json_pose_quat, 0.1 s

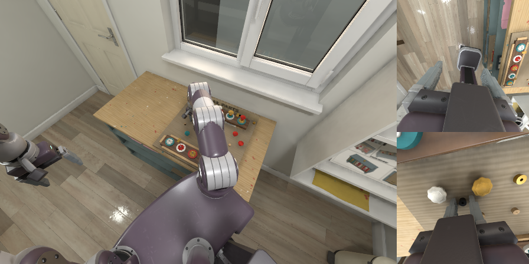R 483 -459 33, 0 0 -100, -95 -31 0, 30. L 415 176 395, 0 0 -100, 0 -100 0, 94. Base. Head -43 57. Camera -6 -49 880, 40 -37 -84, -68 -73 0
{"right": {"position": [0.483, -0.459, 0.033], "rotation": [0.002, -0.808, 0.589, 0.001], "gripper": 0.030}, "left": {"position": [0.415, 0.176, 0.395], "rotation": [0.000, -1.000, 0.000, 0.001], "gripper": 0.094}, "base": [0.000, 0.000, 0.000], "head": [-0.745, 1.001]}

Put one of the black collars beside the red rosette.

{"right": {"gripper": 0.011}, "left": {"rotation": [0.000, -1.000, 0.000, 0.000]}}
